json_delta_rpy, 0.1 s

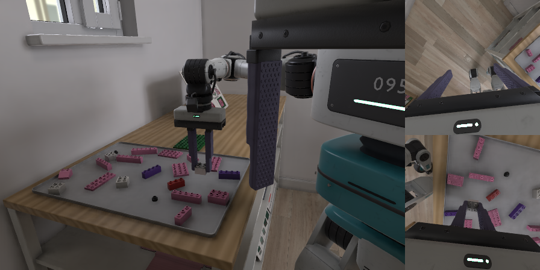R 288 -362 65, 0 0 -100, 68 -73 0, 30. L 428 104 263, 0 0 -100, 0 -100 0, 128. Base. Camera 582 201 386, -44 -83 -34, -88 48 -3

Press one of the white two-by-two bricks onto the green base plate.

{"right": {"position": {"x": -2.2, "y": -21.7, "z": 2.4}, "rotation": {"roll": 0.0, "pitch": 0.0, "yaw": -0.2}, "grip": 0.16}}
